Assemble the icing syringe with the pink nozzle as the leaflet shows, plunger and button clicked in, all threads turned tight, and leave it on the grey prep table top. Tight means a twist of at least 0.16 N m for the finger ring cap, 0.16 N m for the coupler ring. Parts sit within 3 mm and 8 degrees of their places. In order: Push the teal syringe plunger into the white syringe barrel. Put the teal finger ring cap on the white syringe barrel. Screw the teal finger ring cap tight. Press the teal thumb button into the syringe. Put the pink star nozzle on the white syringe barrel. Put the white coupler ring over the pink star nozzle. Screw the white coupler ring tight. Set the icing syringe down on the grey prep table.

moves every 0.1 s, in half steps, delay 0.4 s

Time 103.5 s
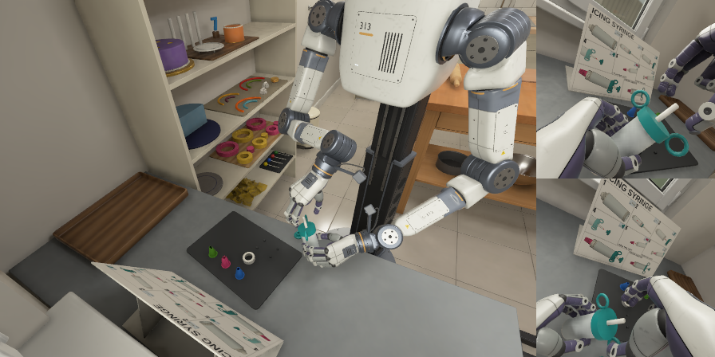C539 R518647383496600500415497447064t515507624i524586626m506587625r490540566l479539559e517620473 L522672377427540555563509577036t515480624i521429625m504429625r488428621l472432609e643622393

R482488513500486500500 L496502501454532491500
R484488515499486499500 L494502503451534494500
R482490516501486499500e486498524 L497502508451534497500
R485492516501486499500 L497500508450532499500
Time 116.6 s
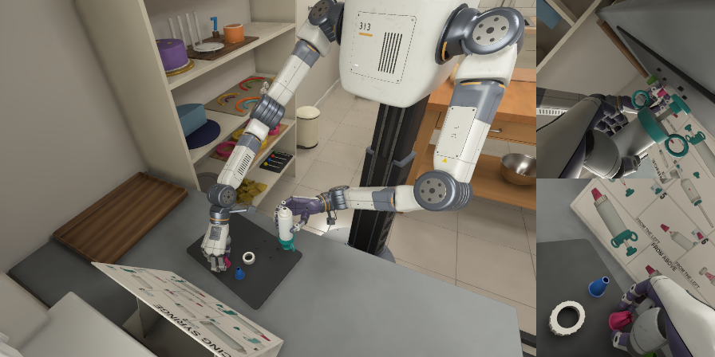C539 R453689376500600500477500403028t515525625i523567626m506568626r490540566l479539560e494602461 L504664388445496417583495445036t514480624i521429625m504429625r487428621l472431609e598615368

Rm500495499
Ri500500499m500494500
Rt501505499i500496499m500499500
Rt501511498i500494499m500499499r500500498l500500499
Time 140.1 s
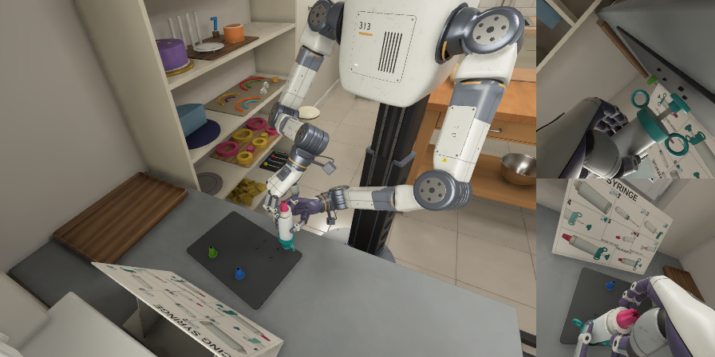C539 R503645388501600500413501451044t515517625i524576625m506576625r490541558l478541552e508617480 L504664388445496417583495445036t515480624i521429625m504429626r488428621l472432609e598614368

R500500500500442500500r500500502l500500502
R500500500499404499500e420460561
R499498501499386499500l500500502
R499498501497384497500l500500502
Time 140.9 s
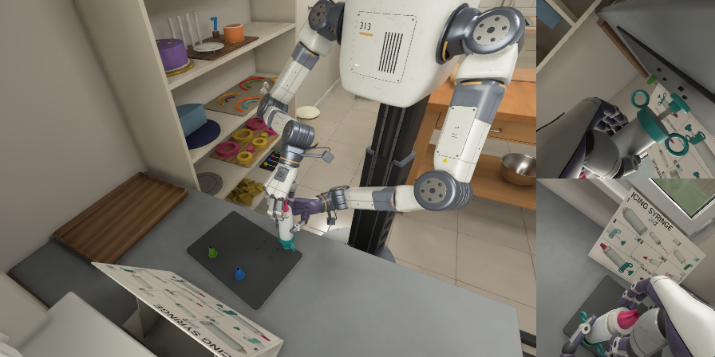C539 R503645388501600501459501409044t515517625i524576625m506576626r490540566l478540558e491608491 L504664388445496417583495445036t515480624i521429625m504429626r488428621l472432609e598615368

R499500501497398497500
R499500499497394497500
R501500499499390499500
R503498497499386499500
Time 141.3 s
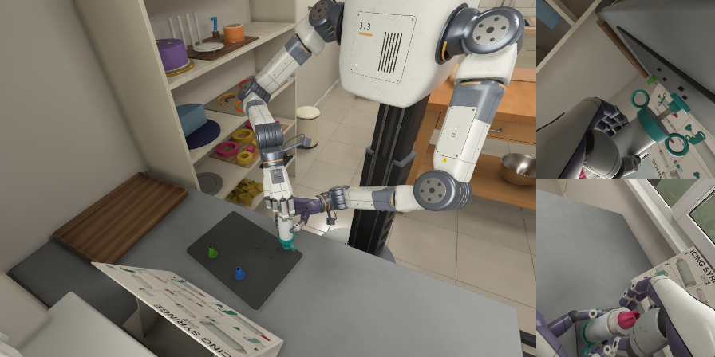C539 R504645388501600501534500406044t515517625i524576625m506576626r490540566l478540559e478594489 L504664388445496417583495445036t515480624i521429625m504429626r488428621l472432609e598614368

R503498500499384499500
R503498500500382497500
R501500501501382499500e527458385
R501500501500384500500
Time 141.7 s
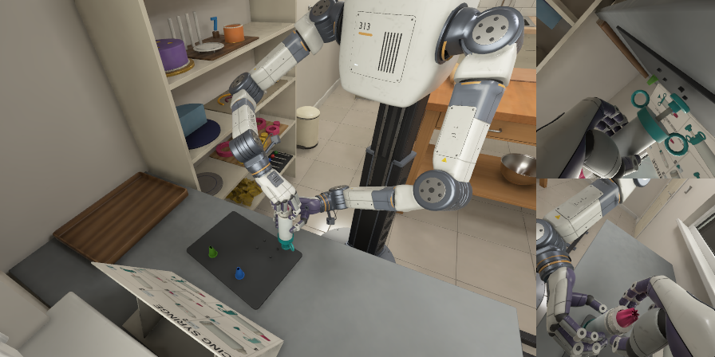C539 R503645388501600500588499452044t515517625i524576625m506576626r490540566l478540559e477589474 L504664388445496417583495445036t515480624i521429625m503429625r488428621l472432609e598614368

R500498500500418500500
hold
R499500501501490501500
hold
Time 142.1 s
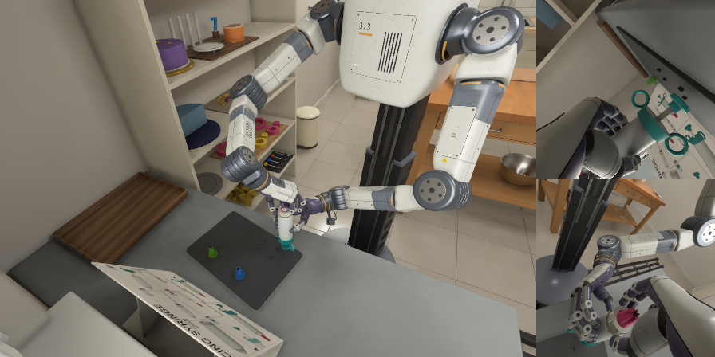C539 R504645388502600500598498520044t515517625i524576625m506576626r490540566l478540559e480584458 L504664388445496417583495445036t515480624i521429625m503429625r488428621l472432609e598614368

hold
R504500502500500503500t500506500i499495500m500495500
R506498503497500506500
Ri500495500m500495500
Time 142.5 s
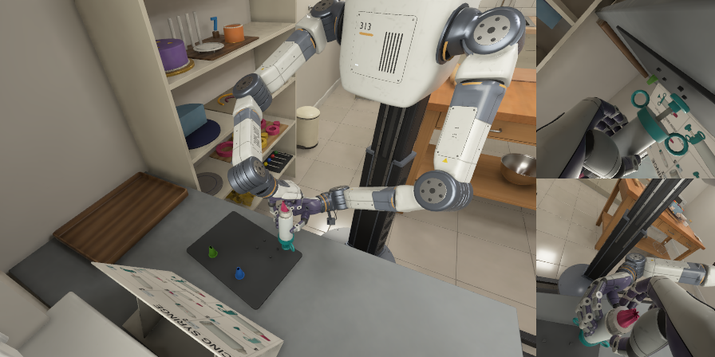C539 R504644388502600501584498554044t515517625i524576625m506576626r490540566l478540559e484581449 L504664388445496417583495445036t515480624i521429625m503429625r488428621l472432609e598614368

Rt501500500i500495500m500495500
Rt501499500i500495500m500495500
Rt501502500i500499500m500499500
Rt501512498i500498499m500498499r500500499l501500499
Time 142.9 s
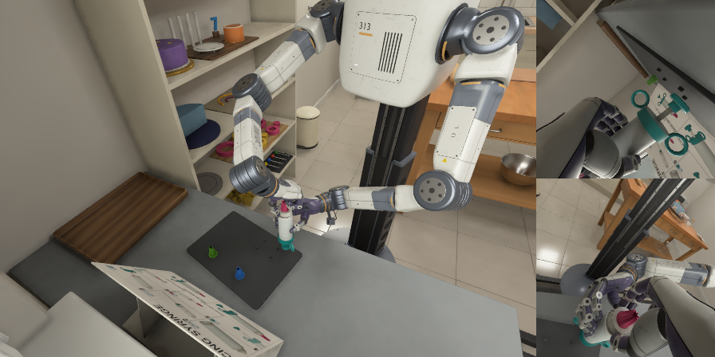C539 R504644388500600500584500554037t515521625i524573625m506573626r490540566l478540559e483581449 L504664388445496417583495445036t515480624i521429625m503429625r488428621l472432609e598614368

Rt501520496i499495499m500495498r500500497l501500498
Rt502523494i499491498m500491497 Lm501508498r500503500l499501500
R501500501500508500500t502520494i499490497m500491496r500500497l500500497
R500500500500546500500t502521494i499488497m500489496r500500497e483508535
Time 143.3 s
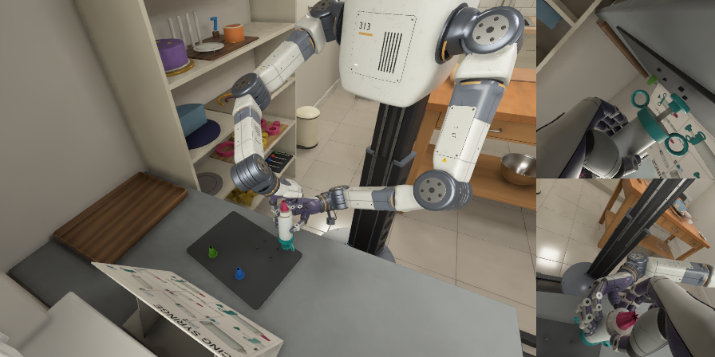C539 R504644388500600500584500554035t515519625i524569626m506569626r490540566l478540559e483581450 L504664388445496417583495445036t515480624i521429625m503429625r488428621l472432609e598614368

R500502500500586500500l500500498
R499500501499610499500r500500497l501501498 Lt500468490r500504499l500502500
R499500501499616499500l501501498e469528611
R499500501499620499500i498490498r499500497l500501498
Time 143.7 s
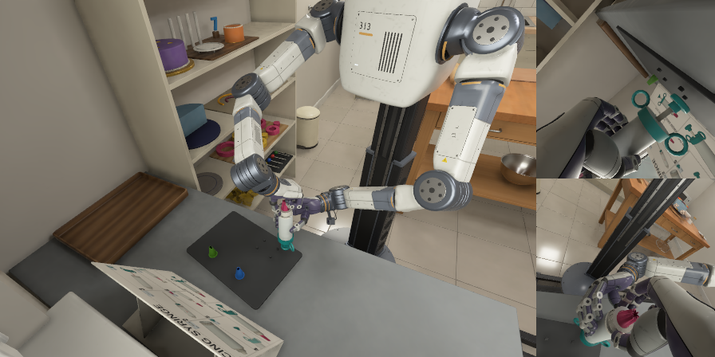C539 R504644388500600500585501553032t515524624i524570625m506570625r491540563l479540557e483581450 L504664388445496417583495445036t515480624i521429625m503429625r488428621l472432609e598614368

R500500500499618499500
R500500500497616497500r500501498l500500498 Li500517495l501500500
R500500500496614498500e515540590
R500500500497612500500t504521495l500501498e532554573
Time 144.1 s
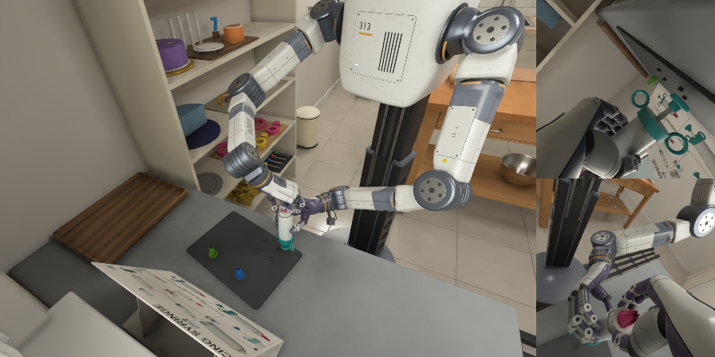C539 R504645388499600500598501480031t514523624i525569625m506570625r491540560l479541554e476587472 L504664388445496417583495445036t515480624i521429625m504429625r487428621l472432609e598615368

R501500501497606500500r499501499
R500500500499606499500
R500500500499612499500
R499500499500618500500r500501499
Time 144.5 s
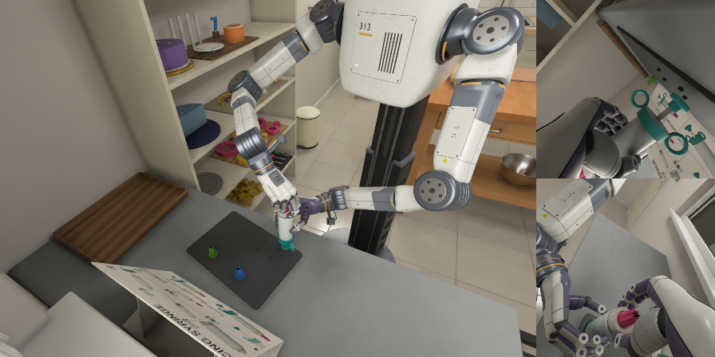C539 R504645388500600500563500422031t514523624i524569625m506570625r490541558l479541552e476590485 L504664388445496417583495445036t515480624i521429625m504429625r487428621l472432609e598615368

R500500500499620501500
R500500500500618503500
R500500500501620501500
R500500500501592501500
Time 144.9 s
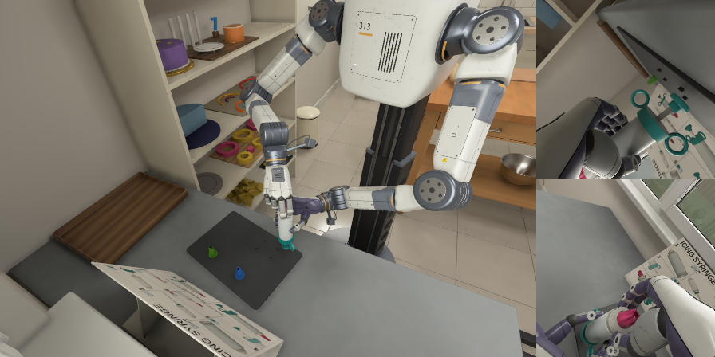C539 R504645388501600499495499400031t514523624i524569625m506570625r490542557l478542551e485602493 L504664388445496417583495445036t515480624i521429625m504429625r487428621l472431609e598614368

R501500501501550501500
hold
hold
hold
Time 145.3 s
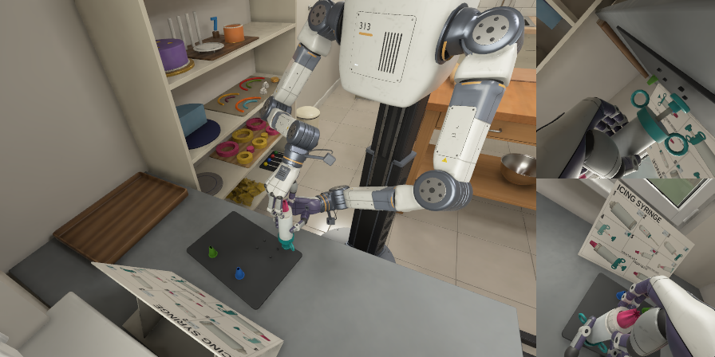C539 R504645388500600499419499442031t514523624i524569625m506569625r490542556l478542551e508618482 L504664388445496417583495445036t515480624i521429625m504429625r487428621l472431609e598614368

Rt502515497i499492498m500493498
Rt501504499i500498499m500498499
Rt500499500i500501500m500501500 Li500516496l499502500
R500500500t500497500i500504500m500503500
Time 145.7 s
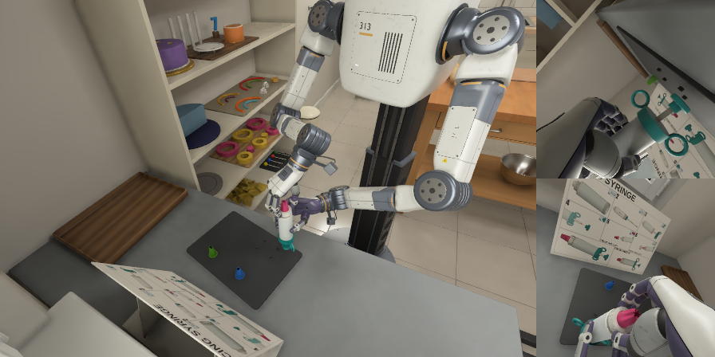C539 R504645388500600499412499452031t515523624i524570625m506569625r490542556l478542551e509618480 L504664388445496417583495445036t515480624i521429625m504429625r487428621l472431609e598614368

Rt500495500i500506500m500505500r500500501
Rt501495500i499506500m500506500r500498503l500499501
Rt501497500i499504500m500504500r500498506l501498505
Ri499501500r500499504l500498504
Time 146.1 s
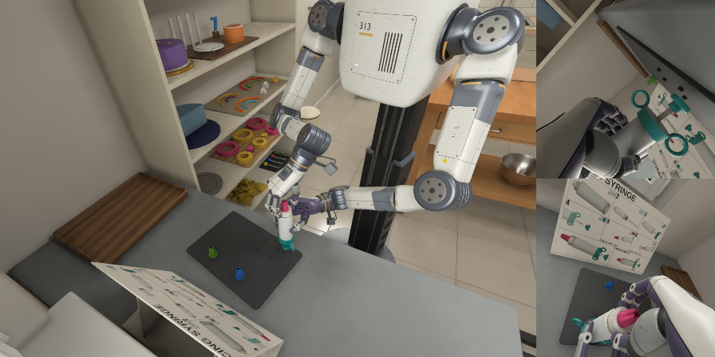C539 R504645388499600499412499452034t514522624i525570625m506571625r490542556l478542551e509618480 L504664388445496417583495445036t515480624i521429625m504429625r487428621l472431609e598614368

Rr500500503l501499506
Rr500500502l500499504
R500500500500490500500l501499504
R500500500500452500500r500500502l500500502
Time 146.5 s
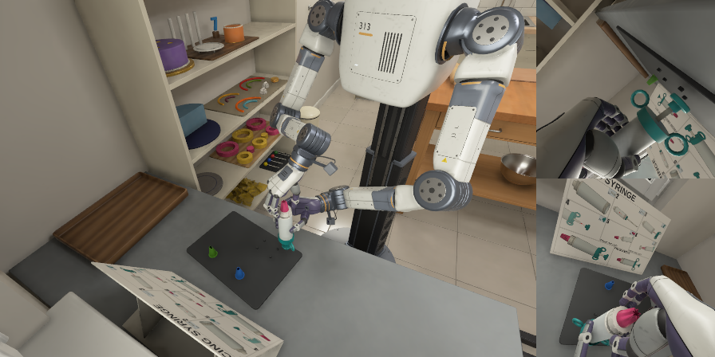C539 R504645388499600499412499452045t515517624i524577625m506577625r490541559l478541552e509618480 L504664388445496417583495445036t515480624i522429625m504429625r487428621l471432609e598614368

R499500499500412500500r500500502e423464561
R499500501499388501500r500500502
R499498501500382500500r500500502
R500498500500382500500 Ll501501500
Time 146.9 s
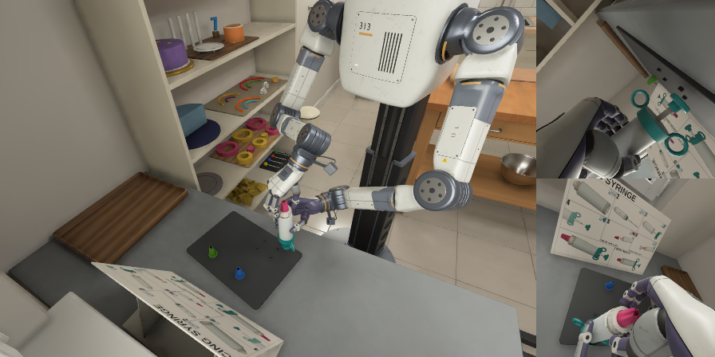C539 R504645388499600499415499448045t515517624i523577625m506577625r490540563l479539559e507617482 L504664388445496417583495445036t515480624i522429625m504429625r487428621l471432609e598614368

R500498500499384499500
R500498500499390499500
R499498499499394499500
R499498499499396499500e457440453
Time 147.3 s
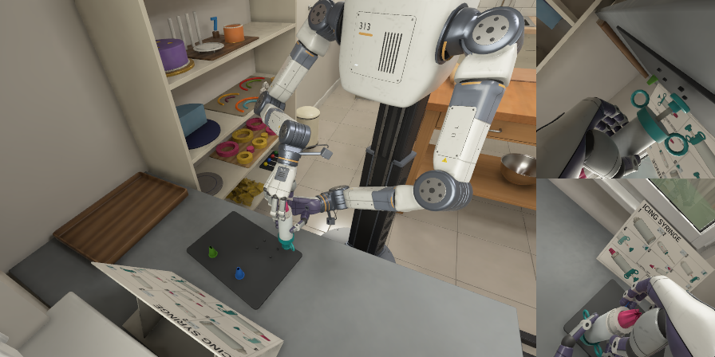C539 R504645388499600500463499407045t515517624i523577625m506577625r490540565l478539559e493609491 L504664388445496417583495445036t515480624i522429625m504429625r487428621l471432609e598615368

R499498499500396497500
R500498500501390499500
R503500500501386499500
R503498500500382500500
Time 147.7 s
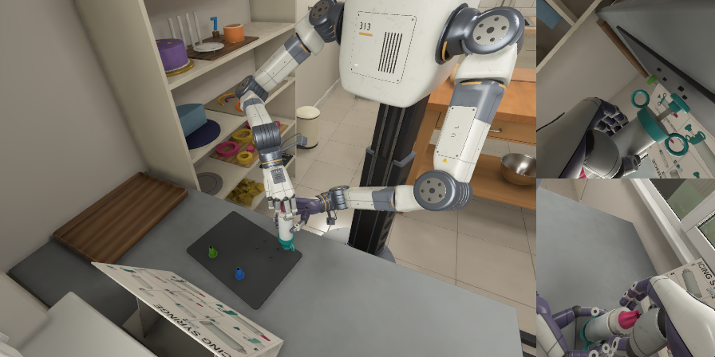C539 R504645388499600499545500411045t515517624i523577625m506577625r490540566l478539559e477592488 L504664388445496417583495445036t515480624i522429625m504429625r487428621l472431609e598614368

R501498499500382500500
R501498499501382501500e526466386
R503500500501382501500e530458388
R500498500503410500500
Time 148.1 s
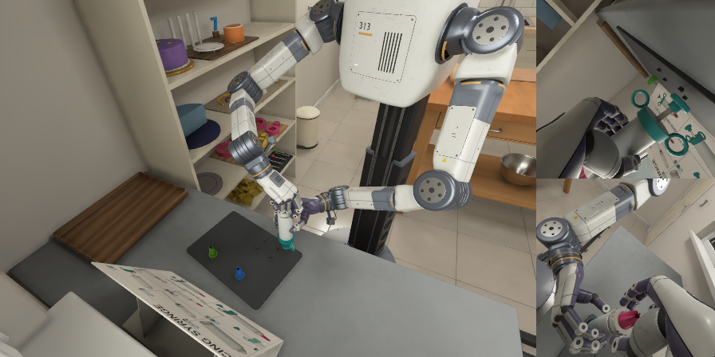C539 R504645388500600499594500466045t515517624i523577625m506577625r490540566l478539559e476587471 L504664388445496417583495445036t515480624i522429625m504429625r487428621l472431609e598614368

R500498500503454500500
hold
hold
hold
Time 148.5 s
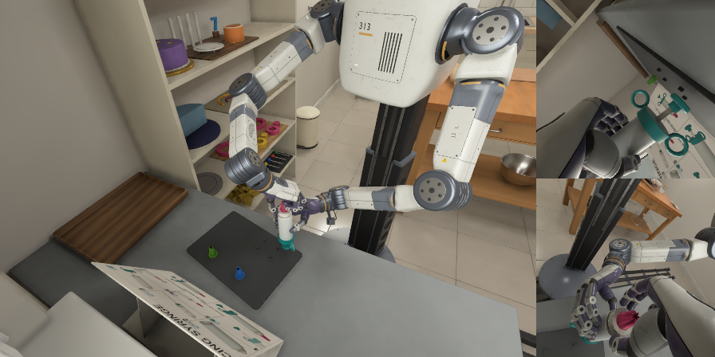C539 R504645388500600499590501543045t515517624i523577625m506577625r490540566l478539559e482580452 L504664388445496417583495445036t515480624i522429625m504429625r487428621l472431609e598614368

Rt500505500i500495500m500495500
hold
Rt500505500i500495500m500495500
Rt500499500i500495500m500495500
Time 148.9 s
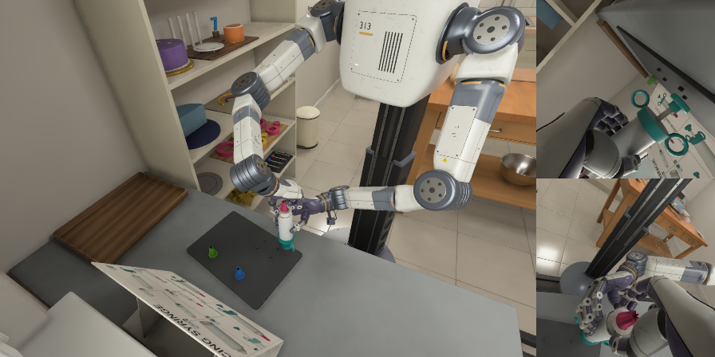C539 R504645388500600500585500553045t515517624i523577625m506577625r490540566l478539559e482580450 L504664388445496417583495445036t515480624i522429625m504429625r487428621l472431609e598614368

Ri500495500m500495500
Ri500495500m500495500
Rt500508499i500498499m500498499
Rt501522495i499493498m500494497r500500498l501500498
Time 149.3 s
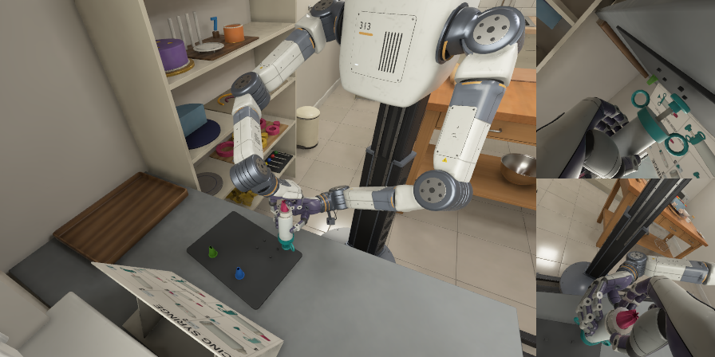C539 R504645388500600500585500553036t515520625i523572625m506572625r490540566l478539559e482580450 L504664388445496417583496445036t515480624i522429625m504429625r487428621l472431609e598614368

Rt503533490i499488496m499489495r500500497
Rt503533489i498485495m499486494l501500497
R500500500500508500500i498483495m499484494r500500497
R500500500501542499500r500500497l501500498
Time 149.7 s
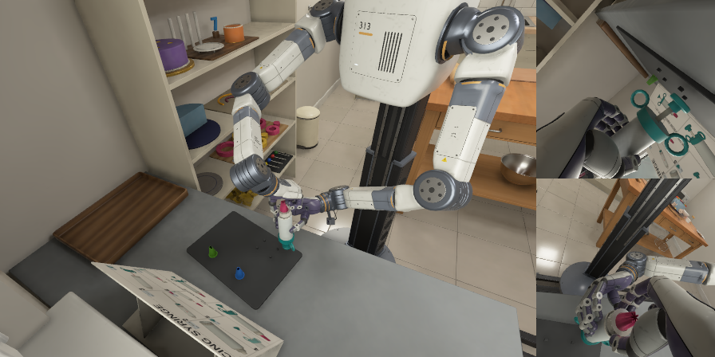C539 R504645388500600500585500553034t515519624i524568625m506568625r490540566l478539559e482580450 L504664388445496417583495445036t515480624i522429625m504429625r487428621l472431609e598614368

R499502501500580497500l500500498
R496500501500602497500t503532489r500500497l500500498e465524589
R497500503501604499500
R499500501501604499500r500501497l500501498
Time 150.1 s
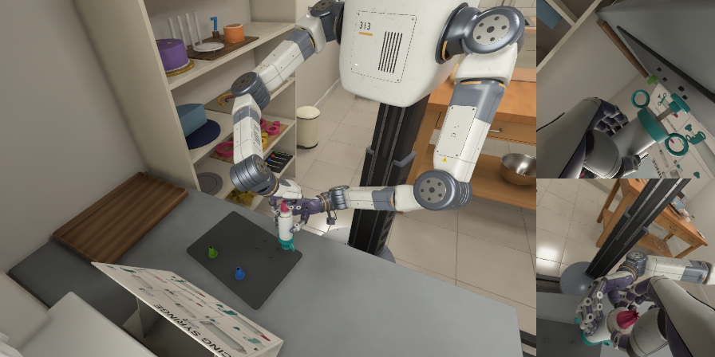C539 R504645388500600500587500549031t515523624i524569625m505568625r490540562l479539556e482581452 L504664388445496417583496445036t515480624i522429625m504429625r487428621l472431609e598614368

R500500500500604500500
R500500500500606500500e484510594
R500500500500604500500r499501498l500501498
R501500501499604499500e506524574
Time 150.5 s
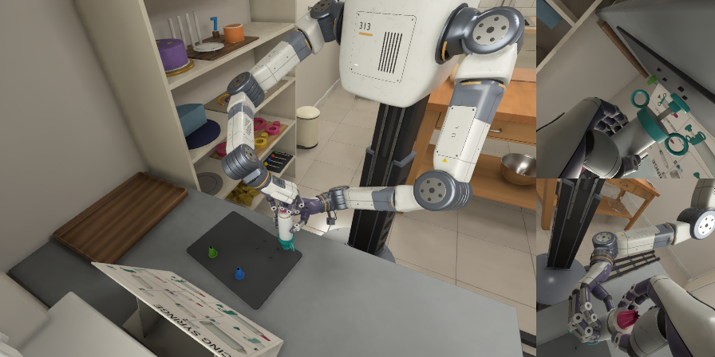C539 R504645388501600501599499485030t514523624i524568625m505568625r490540559l479539554e476585469 L503664388445496417583495445036t515480624i522429625m504429625r488428621l472431609e598614368

R501500501499600499500e537560567
R500502500500602500500t505532489r500502499l500501499e555576553
R500502500501604501500
R500500500500606503500
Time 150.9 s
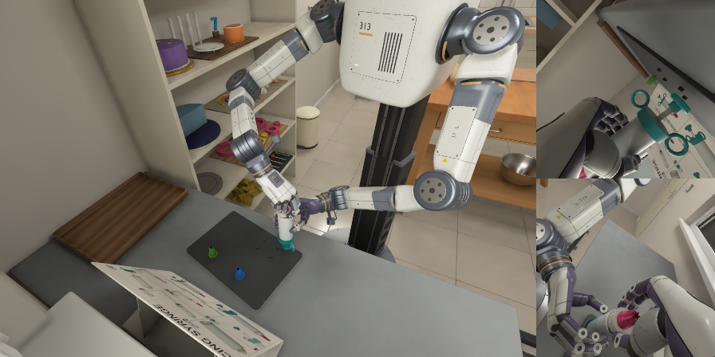C539 R504645388501600501565500424030t514523624i524568625m505568625r490541557l478541552e474588486 L504664388445496417583495445036t515480624i522429625m504429625r488428621l472431609e598614368

R500500500500606503500
R497502500501606501500
R497500500501602501500
R500500500501586501500
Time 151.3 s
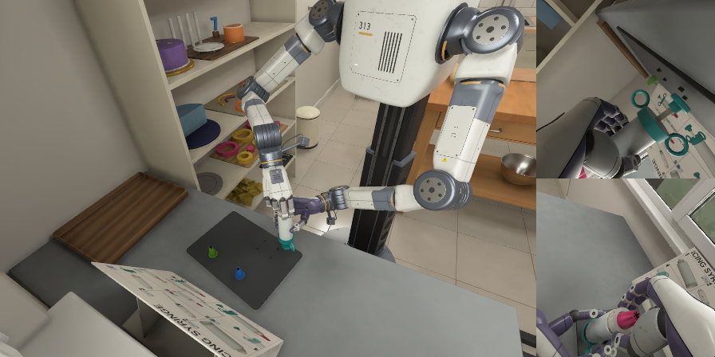C539 R504645388502600500501500400030t514523624i524568625m505568625r490543556l478542551e485602493 L504664388445496417583495445036t515480624i522429625m504429625r488428621l472431609e598614368

R500500500501566501500
R499500501501556501500
R500500503501550501500t509531489
R501502501501532501500e522508474
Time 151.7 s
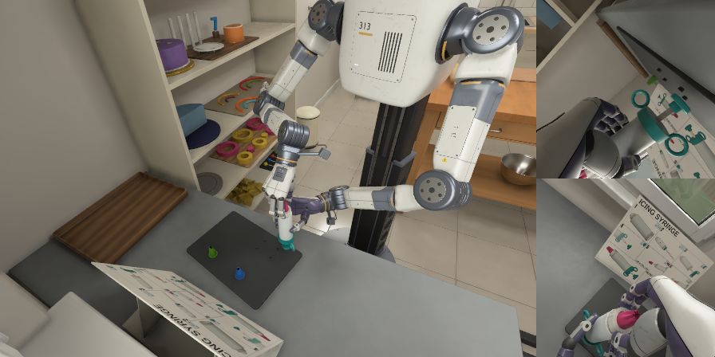C539 R503645388502600499437500423030t514523624i524568625m505568625r490543555l478542550e500614487 L504664388445496417583495445036t515480624i522429625m504429625r488428621l472431609e598614368

R500500500501514501500t512531489
hold
R499500501
hold
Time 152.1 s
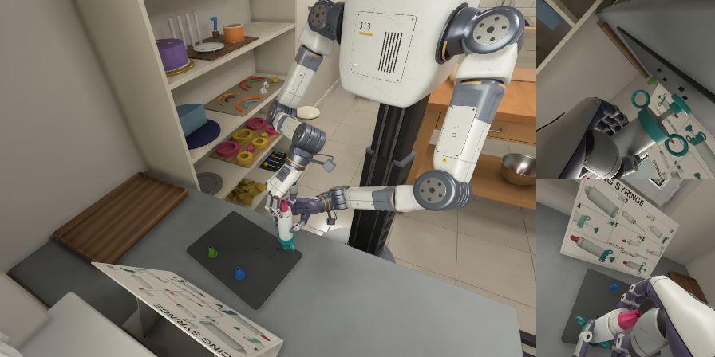C539 R503645388501600498413500451030t510523624i524567625m506569625r490543555l478542550e508617481 L504664388444496417583495444036t515480624i522429625m504429625r488428621l472431609e598614368

R501500501500506500500 Lt502468490i499517496m501509497l499502500
R500500500501516499500t512532489i497484495
R500500500501520499500
hold
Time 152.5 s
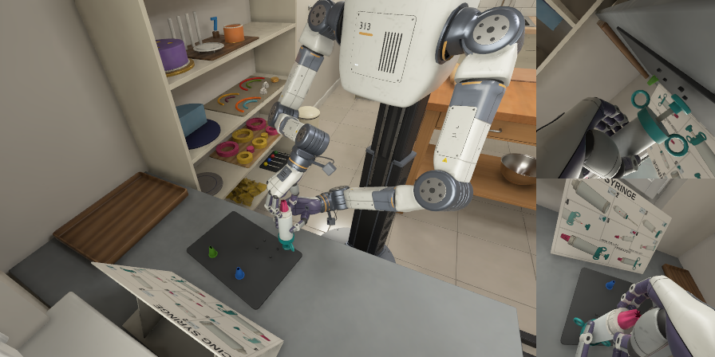C539 R503645388501600499412500452030t511523624i524568625m506569625r490543555l478542550e507617480 L504664388444496417583495444036t515480624i522429625m504429625r488428621l472431609e598614368

hold
hold
R500500503500512500500
R500500500500520500500
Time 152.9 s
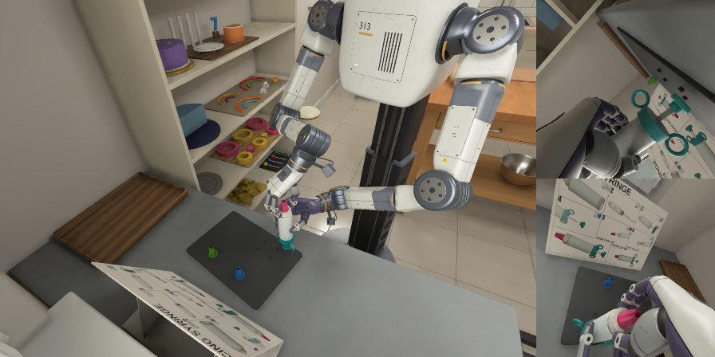C539 R503645388502600499409501459030t514523624i524568625m506568625r490543555l478542550e509618478 L504664388444496417583495444036t515480624i522429625m505429625r488428621l472432609e598614368

R501500499500516500500t511532489i496483494
hold
R500500503500504500500
Rt513532489i497483495
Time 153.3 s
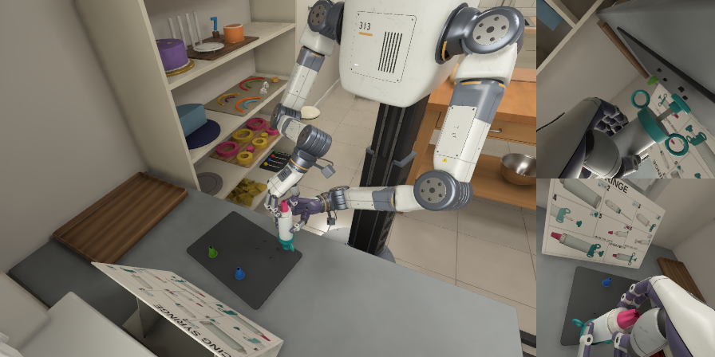C539 R503645388501600499407501464030t513523624i525568625m506568625r490543555l478542550e511618477 L504664388444496417583495444036t515480624i522429625m505429625r488428621l472432609e598614368

hold
R500500500t507517496i499491498m500491497
Rt499500500i500499500m500499500
Rt499498500i500502500m500502500
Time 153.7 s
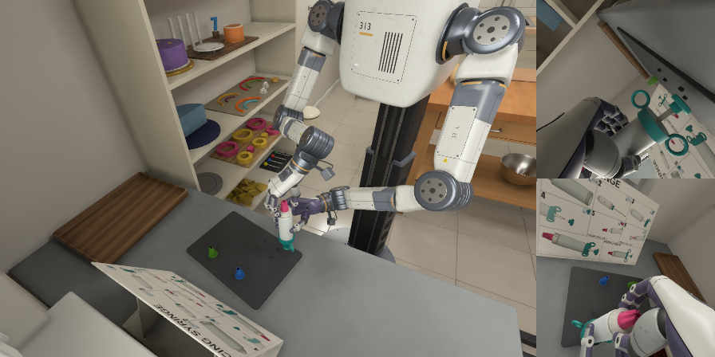C539 R504645388501600499405501468030t513523624i523568625m506569625r490543555l478542550e512618476 L504664388444496417583495444036t515480624i522429625m505429625r488428621l472432609e598614367

Rt501496500i499505500m500504500
Rt502492500i499510500m500510500r500499502l500499501
Rt503493500i500510500m500508500r500496504l501497503
Rt502496500i500506500r500499505l500498504 Lm500508498l501501500
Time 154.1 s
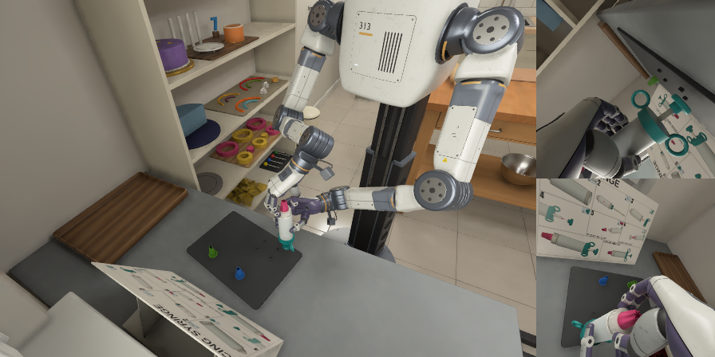C539 R503645388501600499405501468033t512521624i524568625m506569625r490543555l478542550e512618476 L504664388444496417583495444036t515480624i522429625m505429625r488428621l472431609e598614367

Rt501500500i501501500r500499503l501498506
Rr500500506
Rt500501500l501500504
R500486500r500499505
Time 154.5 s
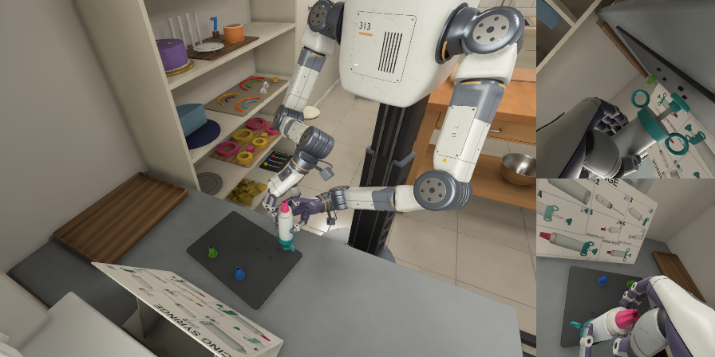C539 R503645388501600499405501469049t514514624i523579625m506578625r490541558l478540552e512618476 L504664388445496417583495445036t516480624i522429625m505429625r488428621l472432609e598614368

R500462500r500500502l500500502
R500442500r500500501
R500436500e484488477
R496448501 L506504492509496492500
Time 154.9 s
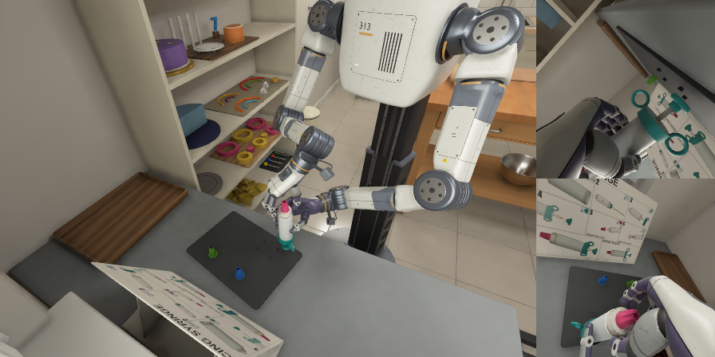C539 R503645388501600499405501469049t515514624i524578625m506578625r490540564l479539558e512618476 L504664388445496417583495445036t516480624i522429625m504429625r488428621l472431609e598614368

R490472504 L518510478524488478500
R484492506 L530514467537482469500e531486463
R484500506 L535516462542480466500e533482459
R484500506 L537516458544480465500e533478459
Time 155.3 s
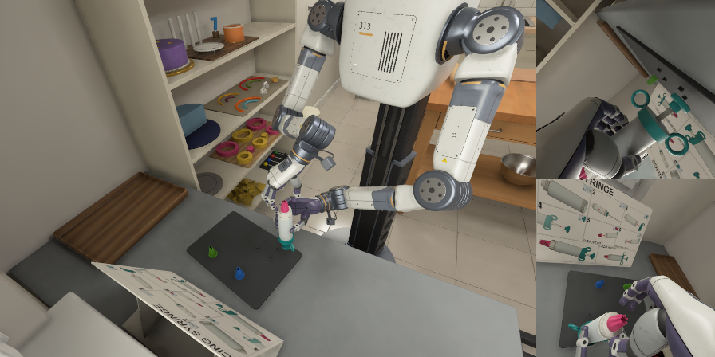C539 R504636388501600499405501469049t515515624i524578625m506578625r490540566l478539559e510617473 L504664388445496417583495445036t516480624i522429625m504429625r488428621l472431609e598614368

R484500506 L539514456545478466500e533478459
R484500506 L537512455544478468500e529474457
R484500506500498500500 L536508453545478469500e524470456
R483500505 L537506452545478469500e523464454
